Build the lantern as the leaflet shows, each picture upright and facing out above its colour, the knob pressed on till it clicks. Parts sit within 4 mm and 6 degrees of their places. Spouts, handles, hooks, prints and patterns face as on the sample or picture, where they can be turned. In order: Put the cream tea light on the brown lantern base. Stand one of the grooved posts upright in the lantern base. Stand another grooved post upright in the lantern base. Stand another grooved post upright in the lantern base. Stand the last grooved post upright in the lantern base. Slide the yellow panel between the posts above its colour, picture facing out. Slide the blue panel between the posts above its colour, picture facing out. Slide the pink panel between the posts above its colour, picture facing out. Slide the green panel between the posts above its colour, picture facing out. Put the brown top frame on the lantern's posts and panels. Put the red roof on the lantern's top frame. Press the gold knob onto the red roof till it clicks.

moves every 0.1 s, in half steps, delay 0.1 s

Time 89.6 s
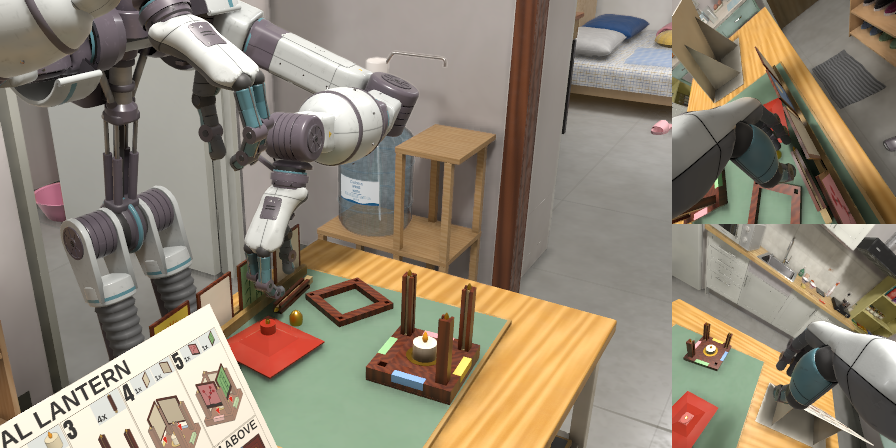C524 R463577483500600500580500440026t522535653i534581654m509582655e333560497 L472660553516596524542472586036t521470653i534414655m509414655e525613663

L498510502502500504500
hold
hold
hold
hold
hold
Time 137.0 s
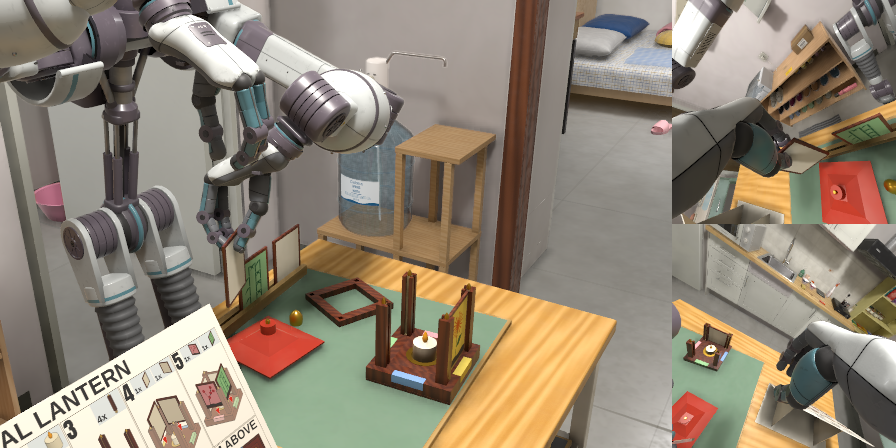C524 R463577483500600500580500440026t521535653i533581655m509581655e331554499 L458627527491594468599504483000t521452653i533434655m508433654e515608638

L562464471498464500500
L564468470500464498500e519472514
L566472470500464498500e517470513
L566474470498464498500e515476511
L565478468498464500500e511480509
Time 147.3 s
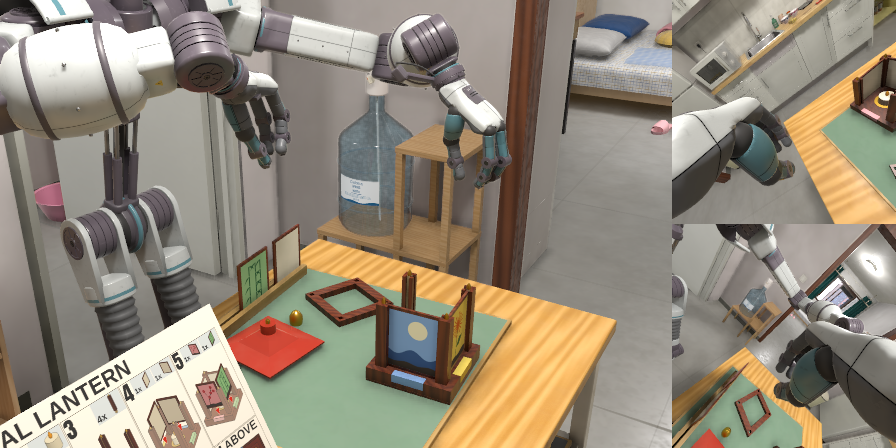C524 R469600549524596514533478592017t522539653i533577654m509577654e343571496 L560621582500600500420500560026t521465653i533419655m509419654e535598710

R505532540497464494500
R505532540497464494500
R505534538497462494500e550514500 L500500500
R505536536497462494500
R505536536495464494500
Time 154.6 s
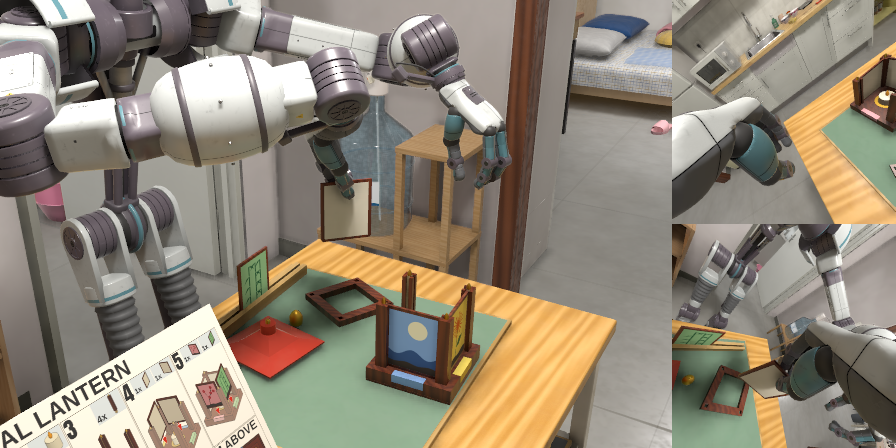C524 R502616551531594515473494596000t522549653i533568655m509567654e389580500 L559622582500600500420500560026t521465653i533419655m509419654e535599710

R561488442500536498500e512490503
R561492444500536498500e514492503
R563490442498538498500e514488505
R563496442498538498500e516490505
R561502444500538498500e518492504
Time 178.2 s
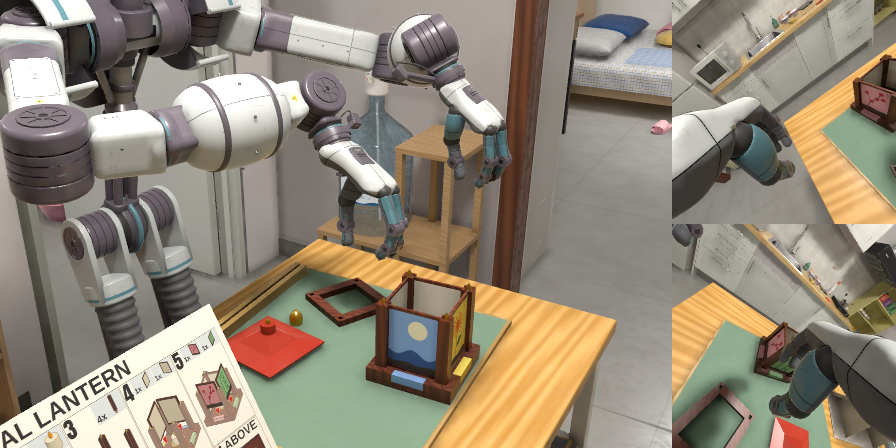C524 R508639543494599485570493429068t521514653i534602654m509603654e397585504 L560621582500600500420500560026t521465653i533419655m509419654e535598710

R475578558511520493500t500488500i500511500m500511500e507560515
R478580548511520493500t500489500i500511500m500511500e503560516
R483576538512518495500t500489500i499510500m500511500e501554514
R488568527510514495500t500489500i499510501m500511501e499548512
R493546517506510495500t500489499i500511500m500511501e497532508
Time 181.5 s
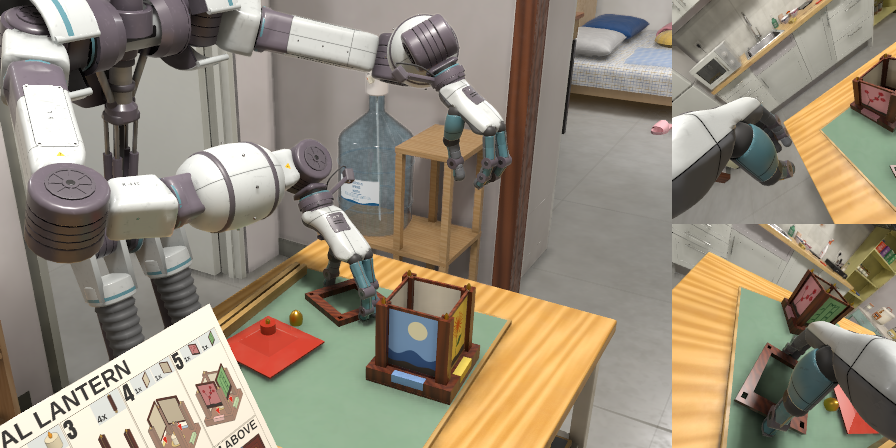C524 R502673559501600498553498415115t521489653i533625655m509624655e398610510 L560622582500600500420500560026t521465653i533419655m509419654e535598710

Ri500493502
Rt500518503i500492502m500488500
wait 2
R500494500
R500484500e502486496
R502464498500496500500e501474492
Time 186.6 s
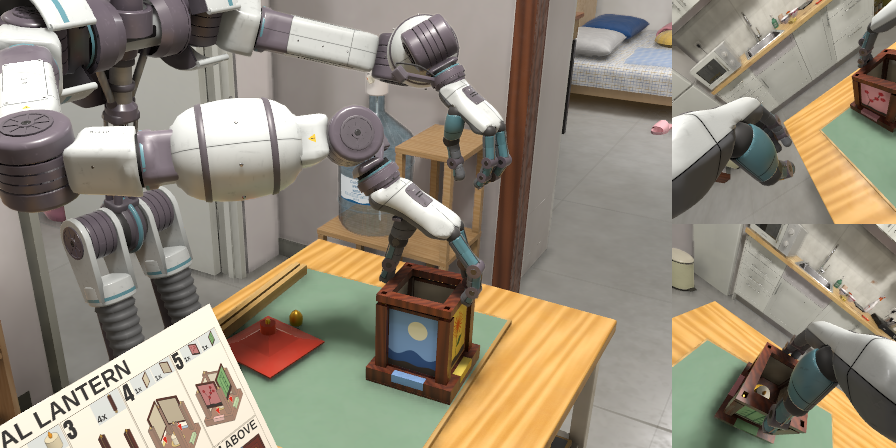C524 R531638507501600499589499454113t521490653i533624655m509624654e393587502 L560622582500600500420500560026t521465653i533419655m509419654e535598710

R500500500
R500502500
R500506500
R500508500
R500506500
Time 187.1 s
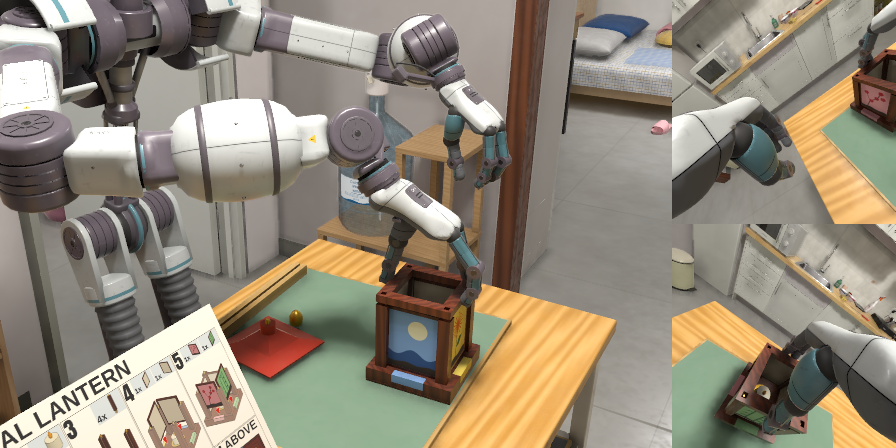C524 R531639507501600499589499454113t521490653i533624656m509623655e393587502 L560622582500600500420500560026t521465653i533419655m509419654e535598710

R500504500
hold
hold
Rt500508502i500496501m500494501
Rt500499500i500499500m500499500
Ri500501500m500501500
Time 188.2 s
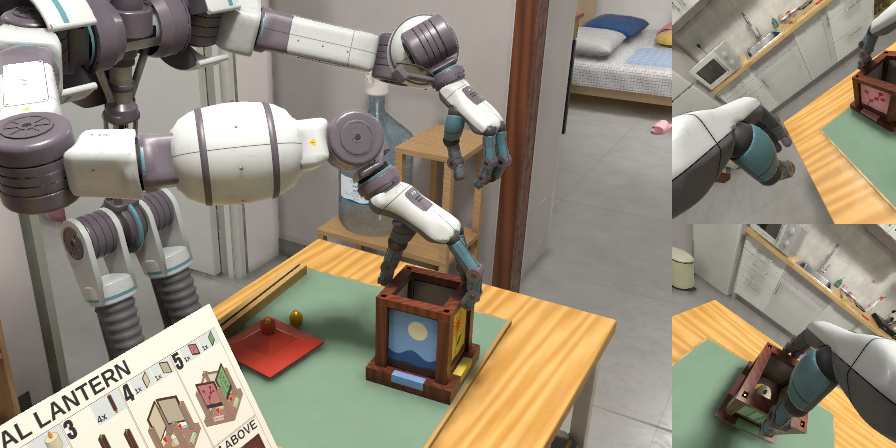C524 R531640507501600499589499454118t521487652i533626655m509626655e393588503 L560622582500600500420500560026t521465653i533419655m509419654e535598710

Rm500502500
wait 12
Ri499501499
hold
hold
Ri500503499
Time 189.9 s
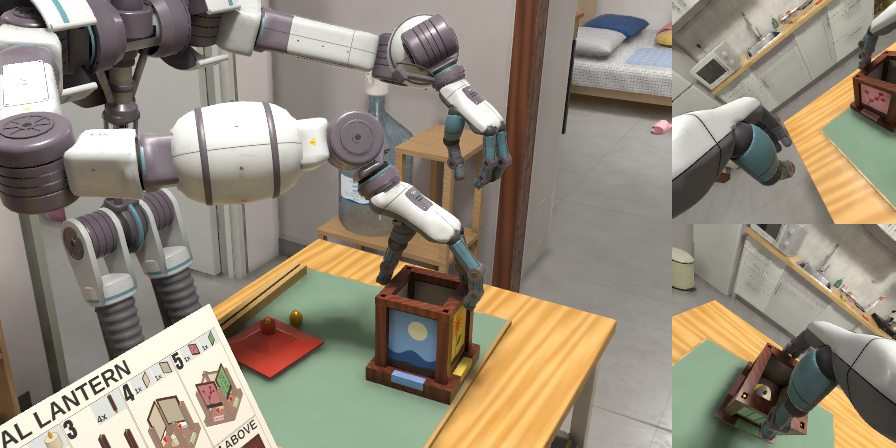C524 R531640507501600499589498454119t521485651i532624655m509628655e393587503 L560622582500600500420500560026t521465653i533419655m509419654e535598710

hold
Ri501504498
hold
Ri501504498
hold
Ri501505498
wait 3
Ri500505497
Ri500506497
Ri500507497
Ri501507497
Ri501505498
Ri500502499m500502500
Rt500501500i500502499
hold
Ri501505499
Ri501506498
hold
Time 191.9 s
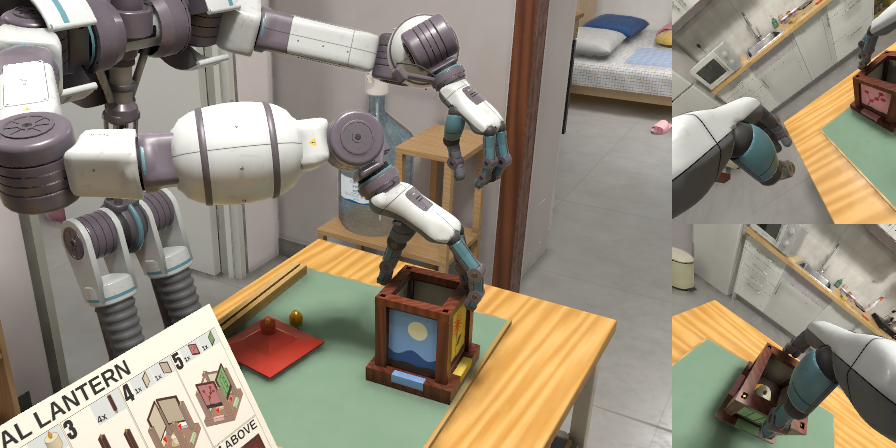C524 R531640507501600499589499454119t521485651i533625655m510630655e393587503 L560622582500600500420500560026t521465653i533419655m509419654e535598710

Ri500501500
hold
hold
hold
hold
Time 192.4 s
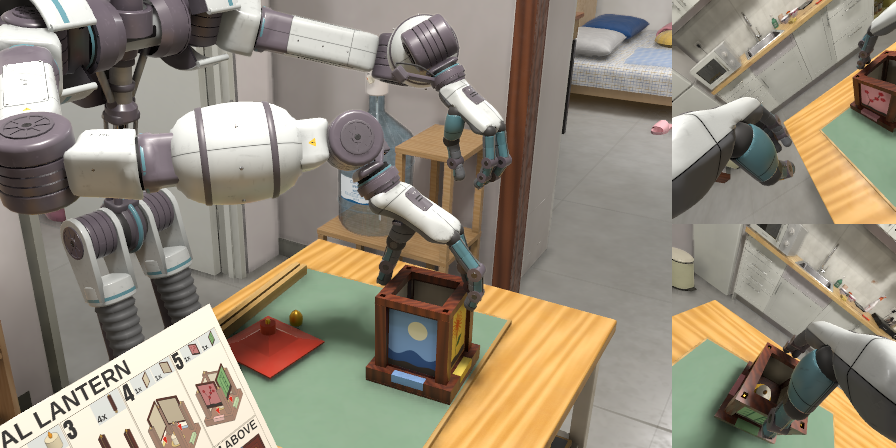C524 R531640507501600499589499454119t521486651i534628654m510630655e393587503 L560622582500600500420500560026t521465653i533419655m509419654e535598710

hold
hold
Ri500502499
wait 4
Ri501506498
hold
Rt501501501
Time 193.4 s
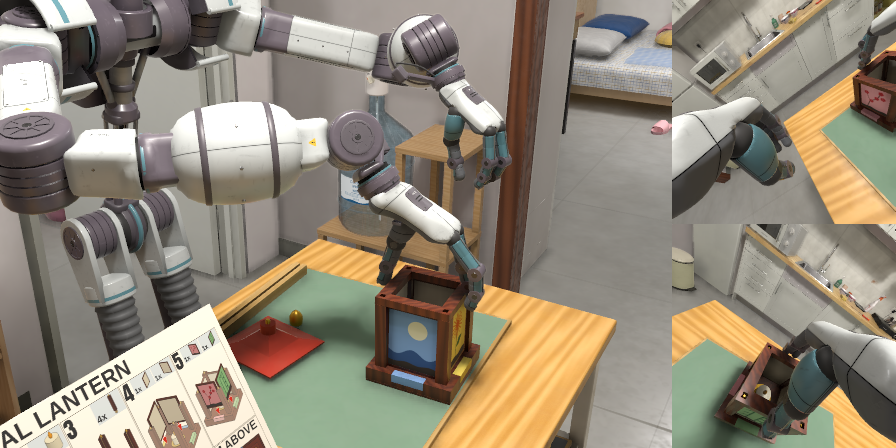C524 R531640507501600499589499454119t521486651i533626655m510630655e393587503 L560622582500600500420500560026t521465653i533419655m509419654e535598710

Ri500502499
hold
hold
hold
R500494500
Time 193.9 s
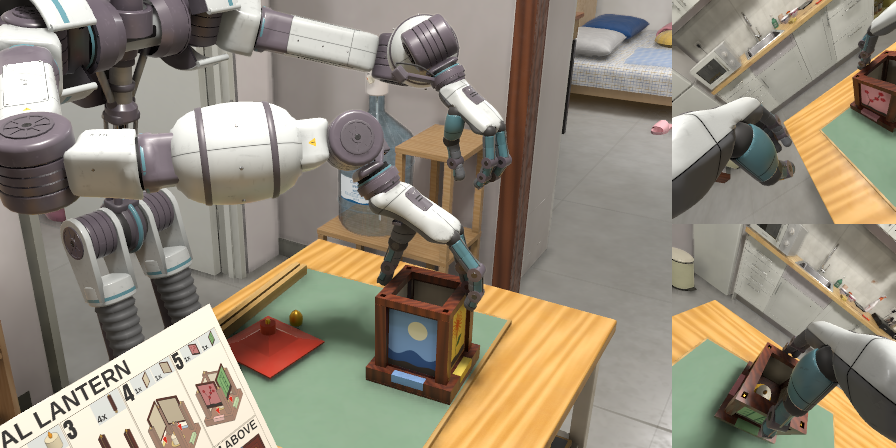C524 R531640507501600499589499454119t522486652i534626655m510630655e393587503 L560622582500600500420500560026t521465653i533419655m509419654e535598710

R496486500i500506498
R488472503500504500500
R474462506500510500500t500506502i500501500m500498500e481478492
R453458510500514500500t500509501i500495500m500495500e467476487
R433462516500520500500t500512501i500490501m500492500e450480484
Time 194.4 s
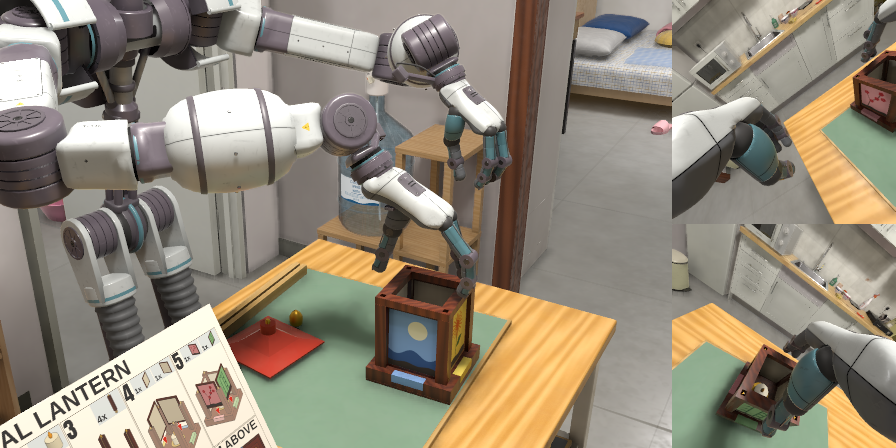C524 R527633508502600499586498449119t522489653i533628654m510629655e391585501 L560622582500600500420500560026t521465653i533419655m509419654e535598710

R416476521500524500500t499511500i500490500m500490500e440488483
R406488524498526500500t499511500i500490500m500489500e434494486
R400502525498526500500t499511500i500490500m500489500e433500488
R400510525500528500500t500511500i500489500m500489500e435502490
R400522525500528502500t500511500i500489500m500489500e439508493
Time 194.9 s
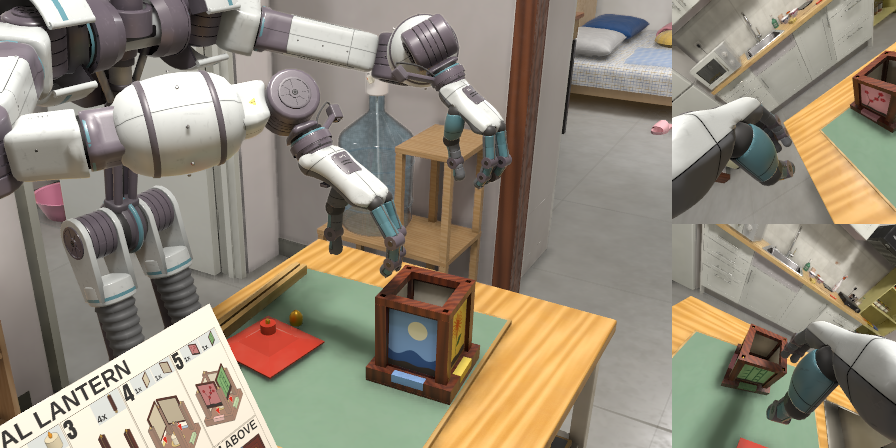C524 R503629514503600497572496431085t521507653i533611655m509614654e374582497 L560622582500600500420500560026t521465653i533419655m509419654e535598710

R402530525498528502500t500510500i500489500m500489500e444510497
R406538524498528502500t500509500i500490500m500489500e450512498
R410552522500526502500t500509500i500489500m500489500
R421566519500526502500t500508500i500489500m500488500
R435570516498528502500t500509500i500489500m500488500
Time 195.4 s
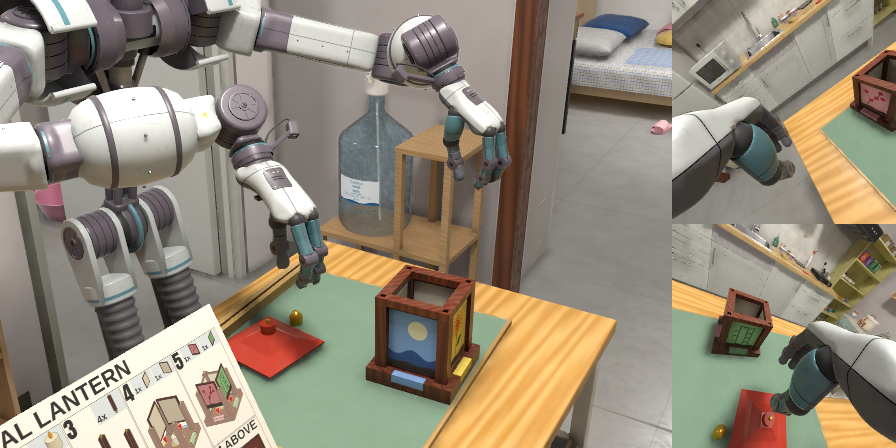C524 R478639520503600496552494415053t521522654i533594655m509596655e358586496 L559622582500600500420500560026t521465653i533419655m509419654e535599710

R451572512498524502500t500508500i500495500m500495500e492530505
R467570511500520502500t500503500i500496500m500495500e500526504
R483552508500514502500t500503500m500497500
R490532503500510502500t501503499i500496499m500496499
R496516500t500501500i500499500m500499500
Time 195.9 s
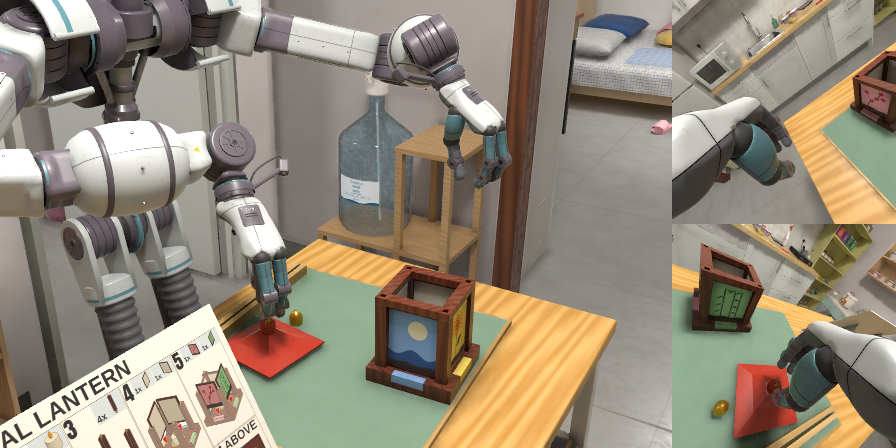C524 R468655523502600494536494407036t521530654i533585655m509586655e355593497 L560621582500600500420500560026t521465653i533419655m509419654e535599710

Rt500501500m500499500
hold
hold
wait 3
R500510500
R502522500
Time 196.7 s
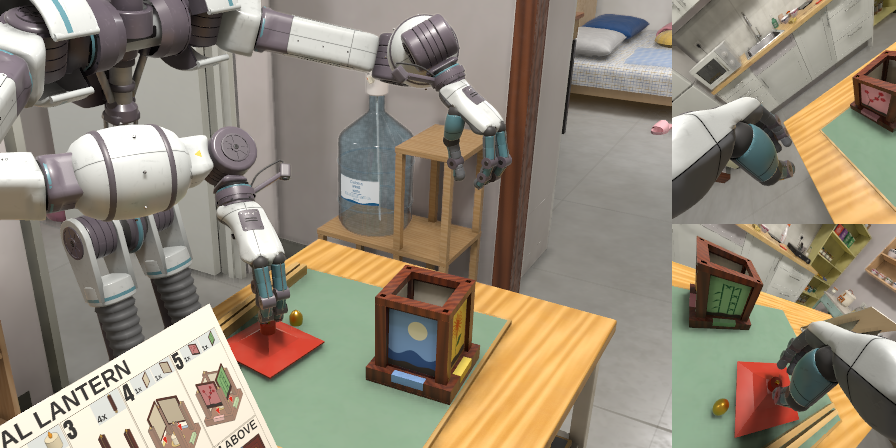C524 R467657523502600494534494406033t521531653i533585655m509584654e355594498 L560622582500600500420500560026t521465653i533419655m509419654e535599710

R502532500
R502534500
R500528500
R498516500
R500506500
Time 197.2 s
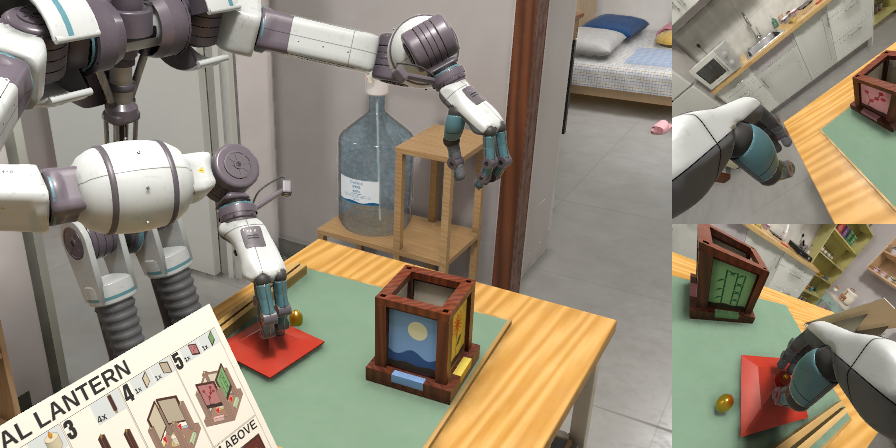C524 R468665523501600495534494406033t521531653i533585655m509584654e356598498 L560622582500600500420500560026t521465653i533419655m509419654e535599710

hold
hold
Rt500502500i500497500m500498500
Rt500505500i500494500m500495500
Rt500505500m500499500
Rt500505500i500494500m500501500
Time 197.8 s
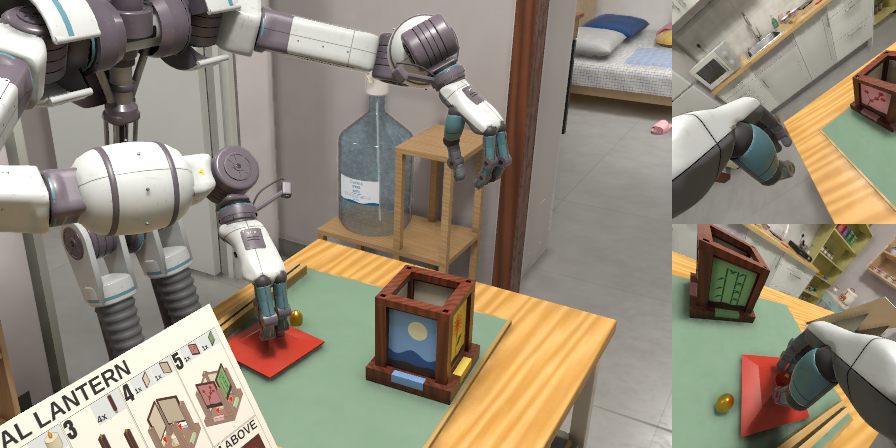C524 R468665523501600494534494406029t521533653i533582655m509583655e356598499 L560622582500600500420500560026t521465653i533419655m509419654e535599710

Rt500505500i500494500
Rt500505500i500494500
Rt500502500i500499500
Rt501506498i500496498m500496499
Rt502513496i499493497m499493498
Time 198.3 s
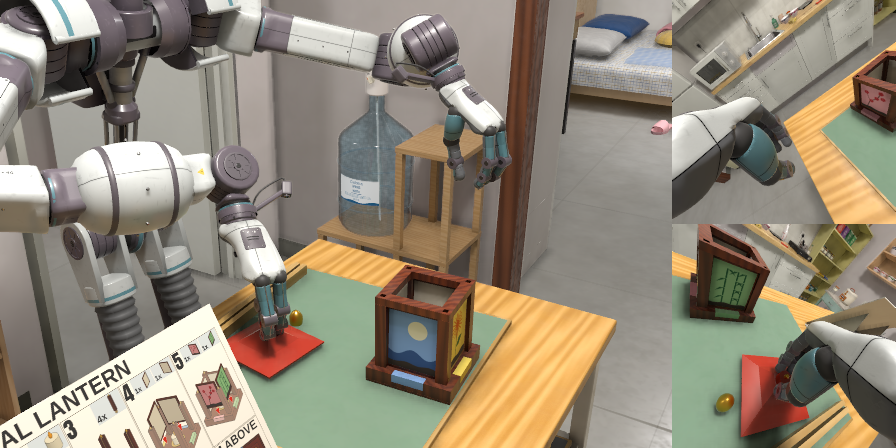C524 R468665523501600494534494406022t521538654i534577656m509584655e356598499 L560622582500600500420500560026t521465653i533419655m509419654e535599710

Rt502518494i498490496m499491497
Rt502517495
Rt502517495
Ri499490497m500496499
Rt502510497i499492498m500499500
R500500500498500500500
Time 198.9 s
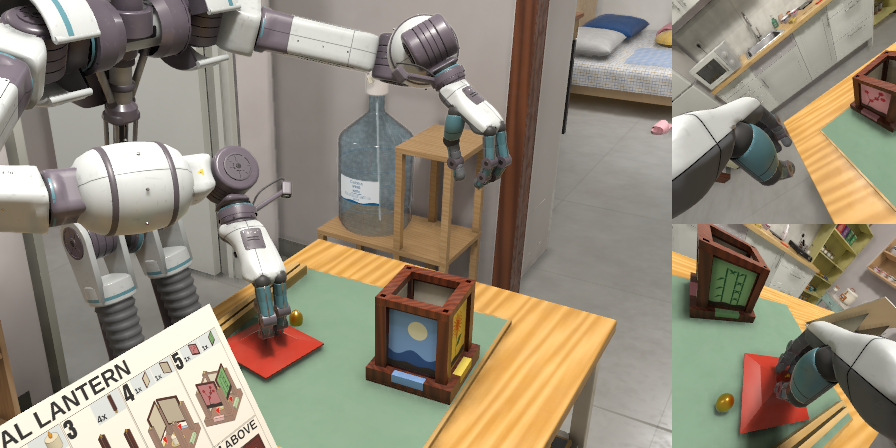C524 R468665523501600495534494406016t521540653i534575654m509579653e356598499 L560622582500600500420500560026t521465653i533419655m509419654e535599710

hold
hold
R500492500
R500480500500498500500
R502460500e498476496
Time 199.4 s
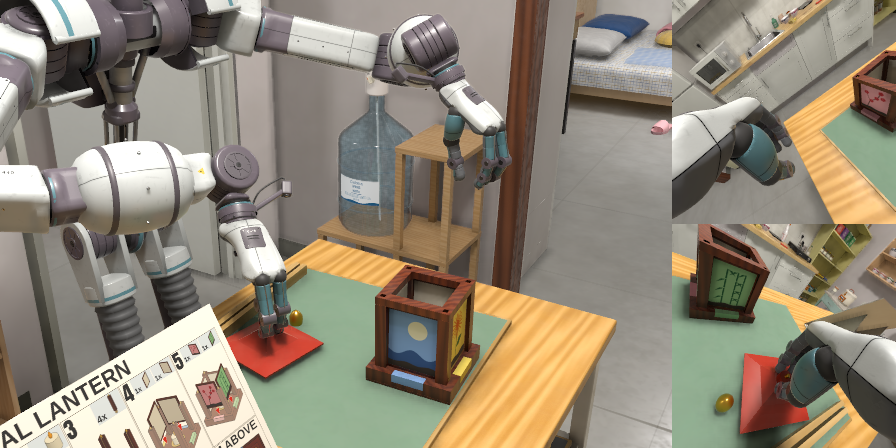C524 R468664523501600494535494406017t521540653i534575655m508580654e356598499 L560622582500600500420500560026t521465653i533419655m509419654e535599710

R506440497500496500500t502512497m500497499e501468494
R516418497500494500500t503513496i498491497e505462492
R526410494500492500500t503515496i498490497m500496499e513464493
R543400490500492500500e526460494
R555408487500492500500t503516495i498489496m500495498e540462495
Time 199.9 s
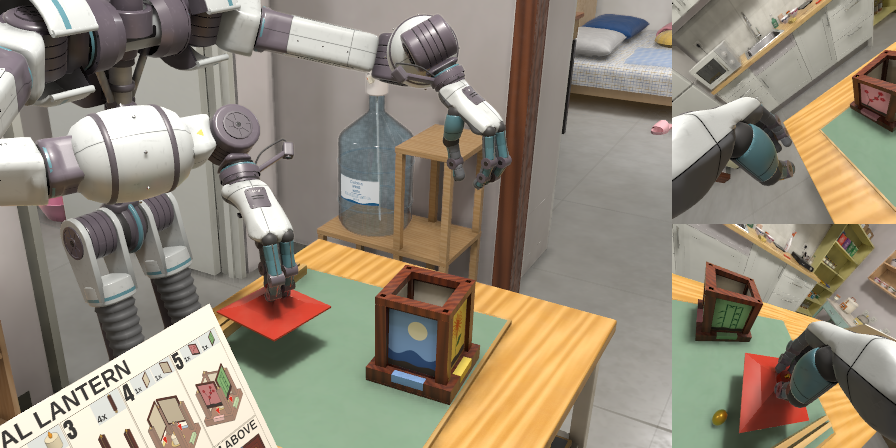C524 R472644522502600494540493408016t521540653i534575655m508579654e357590497 L560621582500600500420500560026t521465653i533419655m509419654e535599710

R569420484500490500500e552468497
R579430483500490500500e560474501
R589438480500490500500e567476504
R594452478500490500500e571480508
R600468477500490500500e575486511
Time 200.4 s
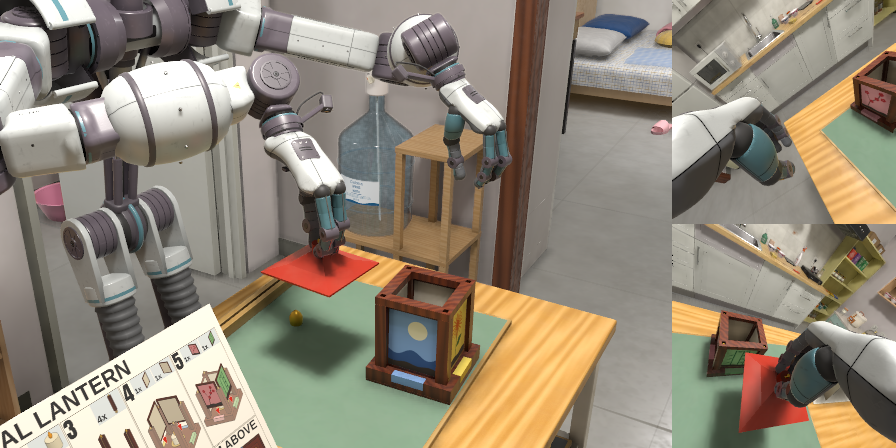C524 R493625517502600494548494412016t521540653i534575654m508579653e371582497 L560622582500600500420500560026t521465653i533419655m509419654e535598710

R602476477500492498500e576490515
R604490477498492498500e576496519
R602504477498490498500e574502522
R591518480500492498500e564506520
R575524481500494498500
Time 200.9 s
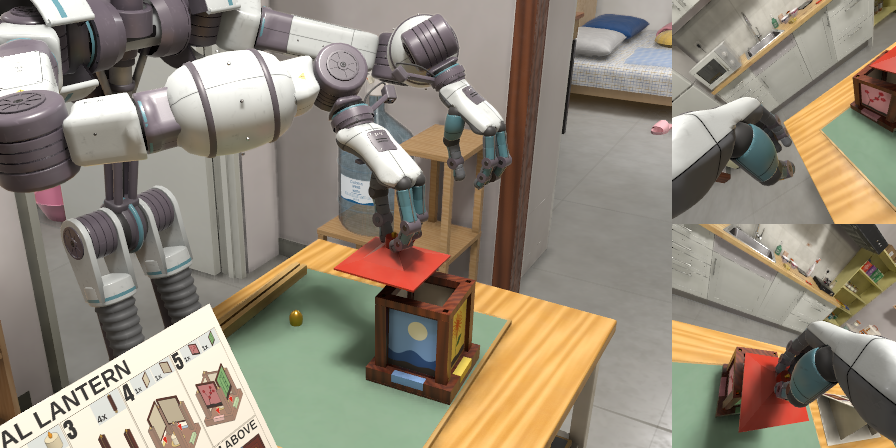C524 R520621511501600495555495417016t521541653i534575654m508579653e393579502 L560622582500600500420500560026t521465653i533419655m509419654e535598710

R551522487498494496500
R530516493498496496500
R510512497
hold
hold
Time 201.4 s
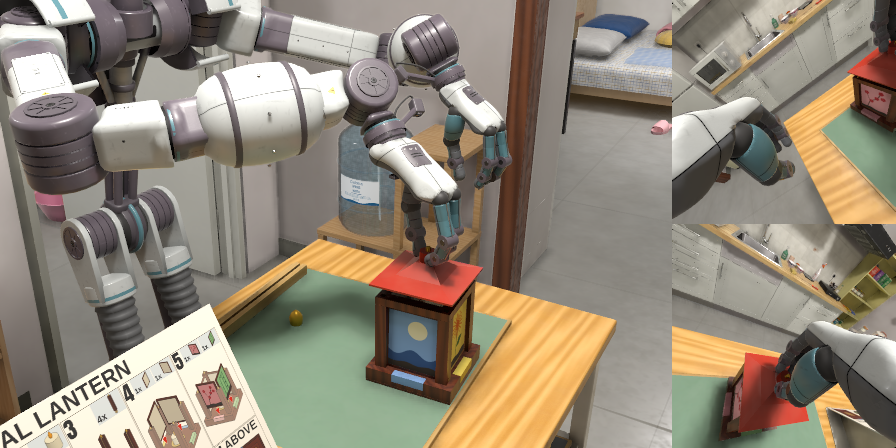C524 R531625509502600494558494419016t521541653i534575654m508579653e401581505 L560622582500600500420500560026t521465653i533419655m509419654e535598710

hold
Rt502516495m500496499
hold
hold
R500500500
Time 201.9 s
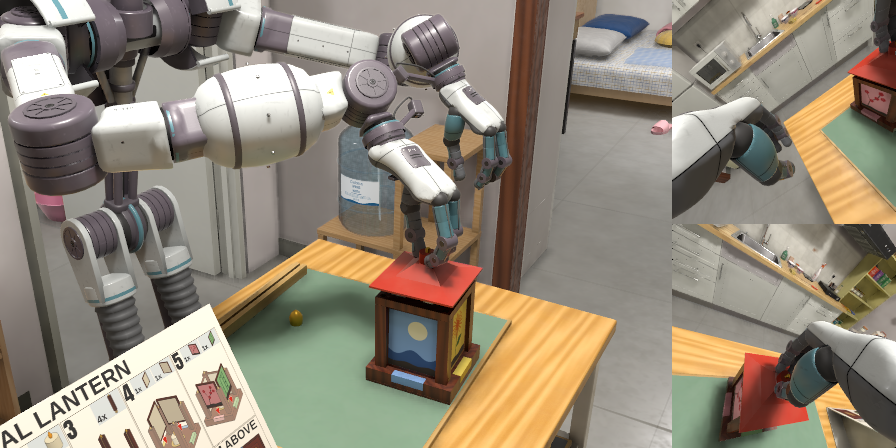C524 R531625509503600494558494419016t521541653i534575654m508579653e401582505 L560622582500600500420500560026t521465653i533419655m509419654e535598710

R500502498500498500500
R502508500
R502512500502498500500
R502514500
R500514498500498500500
R498514500
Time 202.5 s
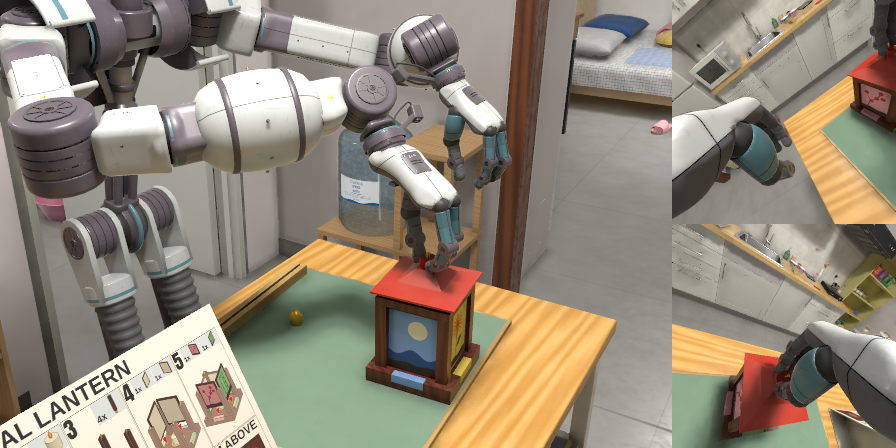C524 R531628508503600495559494419016t521541653i534575654m508579653e401583505 L560622582500600500420500560026t521465653i533419655m509419654e535598710

R498510500
hold
hold
hold
Rt501508498i499494499m500498500
R500502500t500500501i500499500m500499500
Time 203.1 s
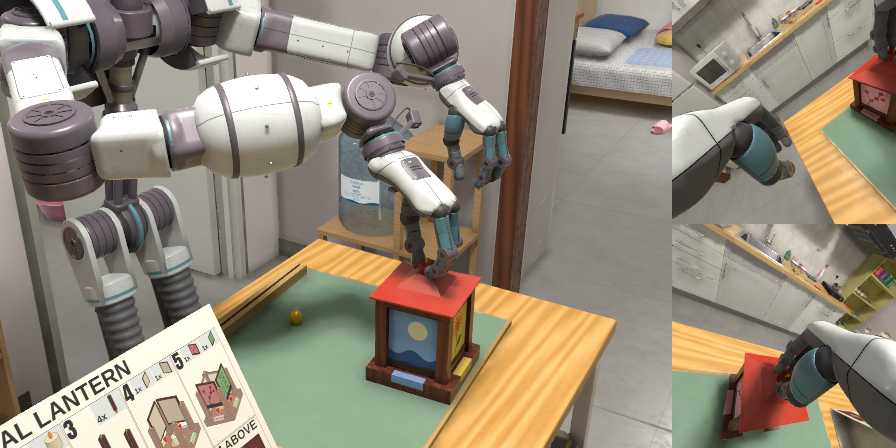C524 R531630508503600495560494420016t521541653i534575654m508579653e400584505 L560622582500600500420500560026t521465653i533419655m509419654e535598710

Rt500499500i500501500m500501500
hold
Rt500500499i500501500m500502500
Rt500499500i500501500m500502500
Rt500496500i500504500m500505501
Rt500495500i499505500m500506501
Rt500497500m500506501
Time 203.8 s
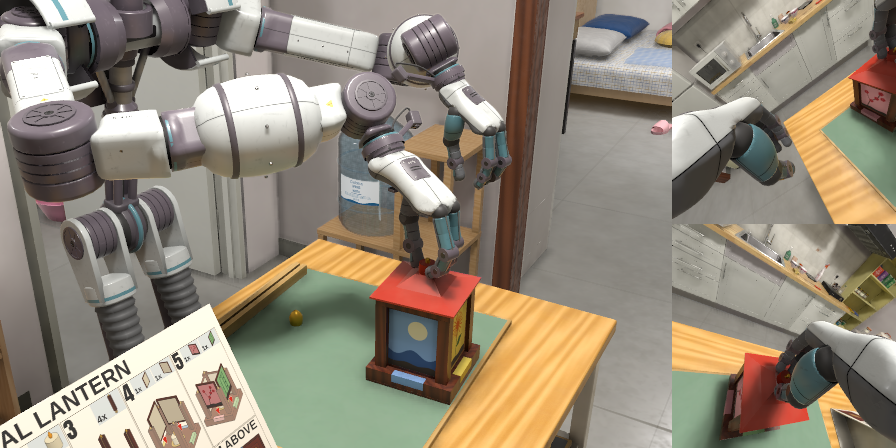C524 R531630508503600495560494420023t520537653i534579655m508582653e400584505 L560622582500600500420500560026t521465653i533419655m509419654e535598710

R502502500i500501500
Rm500504501
Rt501499500i500501500m501500500
Rm500499500
Rm500498500
Rm500497500
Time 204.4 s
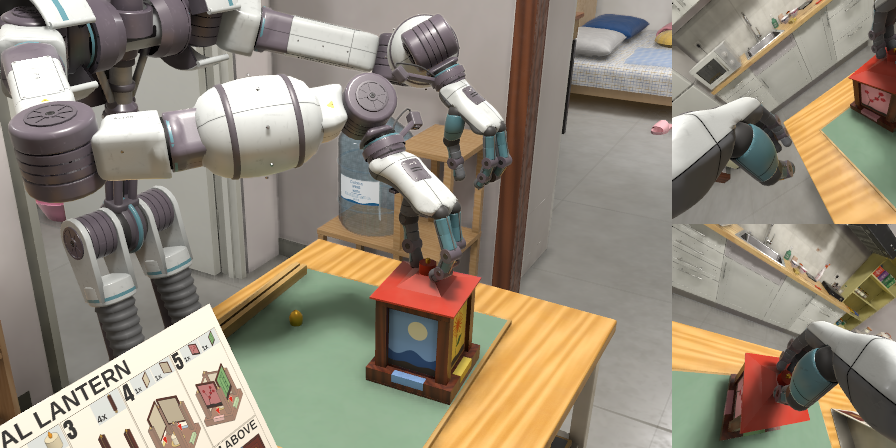C524 R531630508503600495560494420030t521534653i533582655m509586654e401584505 L560622582500600500420500560026t521465653i533419655m509419654e535598710

R500496500t500499500
R500490500
R498478500500498500500m500498500
R496462502500496500500e496476496
R490450505500490500500e489470493
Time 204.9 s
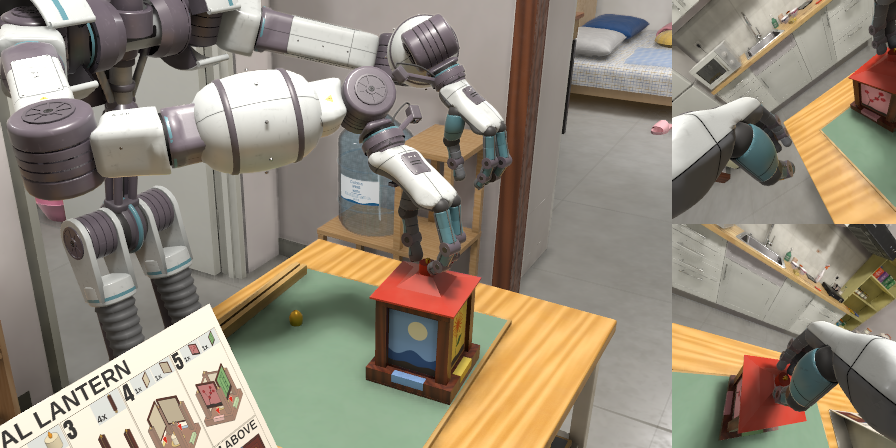C524 R531627509503600495560494420030t521533653i533583655m509583654e400583505 L560622582500600500420500560026t521465653i533419655m509419654e535598710

R483440512500482500500e477470488
R468446519502476502500m500501500
R454454528502470502500
R443472535500464500500
R431496542500464500500
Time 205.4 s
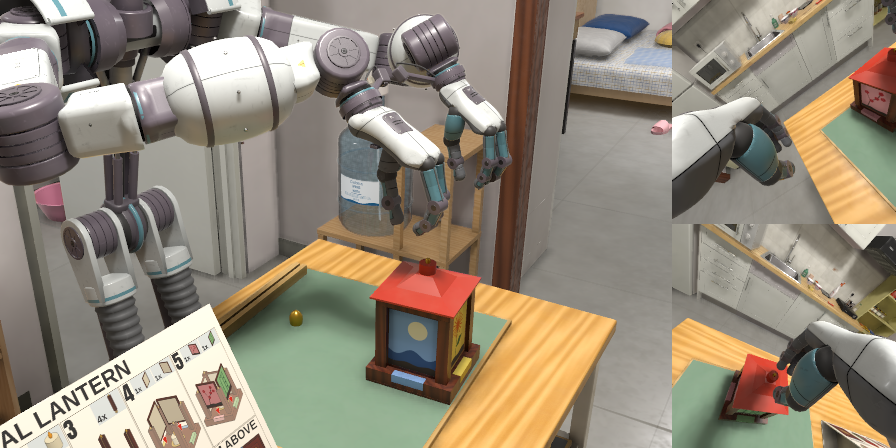C524 R523613514503600496576495435030t521533653i533583655m509584654e392577501 L560622582500600500420500560026t521465653i533419655m509419654e535598710

R428518544502464500500e418508481
R430532544502464500500e418510485
R432542544502462502500
R433552542502462502500
R437556540502464502500
